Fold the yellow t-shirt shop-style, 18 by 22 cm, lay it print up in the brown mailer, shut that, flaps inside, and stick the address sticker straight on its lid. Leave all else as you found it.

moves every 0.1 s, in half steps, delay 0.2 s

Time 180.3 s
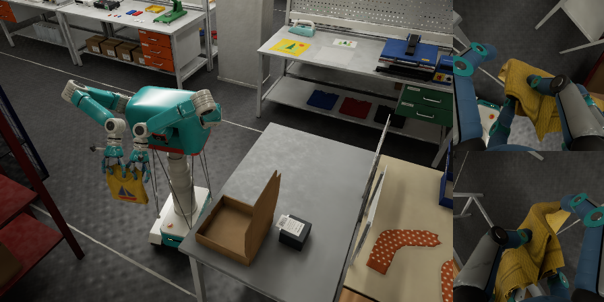C542 R362761500489581442545556570004t500498620i552500623m500515624r431500623e311700570 L389761493482581444456442431004t500506622i552500623m500488623r430500623e465694533

B569456524
B568457524
B566458524
B563460524
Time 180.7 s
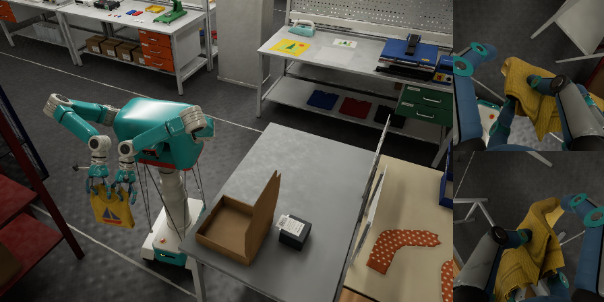C542 R354761470489581442545556570004t500498620i552500623m500515624r431500623e302700540 L381761462482581444456442431004t500506622i552500623m500488623r430500623e456694504

B559461524
B555462524
B550463524
B545463524
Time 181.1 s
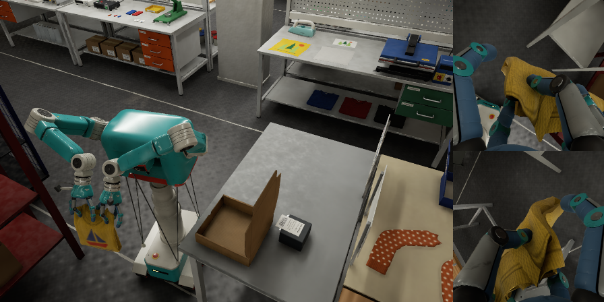C542 R346761443489581442545556570004t500498620i552500623m500515624r431500623e295700514 L373761435482581444456442431004t500506622i552500623m500488623r430500623e449694478

B539464524
B532465524
B525465524
R503494505 B519465524
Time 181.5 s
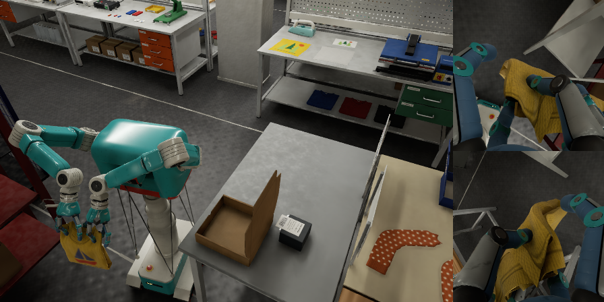C542 R341761424489581442545556570004t500498620i552500623m500515624r431500623e291700497 L368761416482581444456443431004t500506622i552500623m500488623r430500623e445694460

B512465524
hold
B499466527
B496467517
